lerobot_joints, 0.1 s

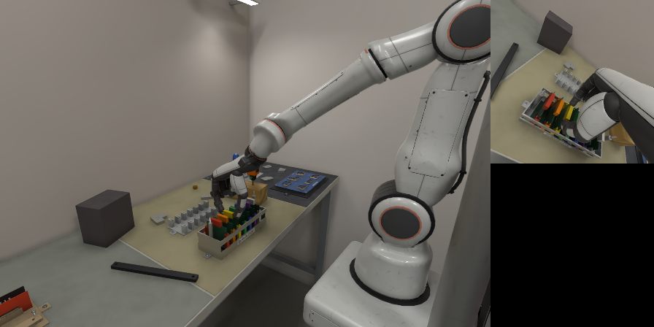R joints -12 -14 139 -14 20 7, 497 102 109, 1 0 -100, 99 13 1, 24, tips 21 36 176, 21 99 178, 9 64 89, -14 61 80, -31 59 72. Torso joints 432. Base. Camera -31 611 494, 64 -71 -30, -74 -67 -1
{"j1.pos": -11.6, "j2.pos": -13.7, "j3.pos": 139.2, "j4.pos": -13.9, "j5.pos": 19.7, "j6.pos": 7.1, "grip.pos": 18, "thumb_x.pos": 21.4, "thumb_y.pos": 36.0, "thumb_z.pos": 176.2, "index_x.pos": 21.0, "index_y.pos": 99.1, "index_z.pos": 177.8, "middle_x.pos": 9.5, "middle_y.pos": 63.8, "middle_z.pos": 89.0, "ring_x.pos": -14.0, "ring_y.pos": 60.6, "ring_z.pos": 79.8, "little_x.pos": -31.1, "little_y.pos": 59.5, "little_z.pos": 72.0, "t1.pos": 432.1, "forward.pos": 0.0, "left.pos": 0.0, "turn_left.pos": 0.0}

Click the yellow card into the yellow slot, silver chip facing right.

{"j1.pos": -11.6, "j2.pos": -13.7, "j3.pos": 139.2, "j4.pos": -13.8, "j5.pos": 19.8, "j6.pos": 7.0, "grip.pos": 19, "thumb_x.pos": 21.5, "thumb_y.pos": 33.3, "thumb_z.pos": 176.2, "index_x.pos": 21.0, "index_y.pos": 99.2, "index_z.pos": 177.8, "middle_x.pos": 9.5, "middle_y.pos": 61.3, "middle_z.pos": 97.5, "ring_x.pos": -14.0, "ring_y.pos": 58.6, "ring_z.pos": 85.3, "little_x.pos": -30.6, "little_y.pos": 57.5, "little_z.pos": 77.0, "t1.pos": 432.1, "forward.pos": 0.0, "left.pos": 0.2, "turn_left.pos": 0.0}
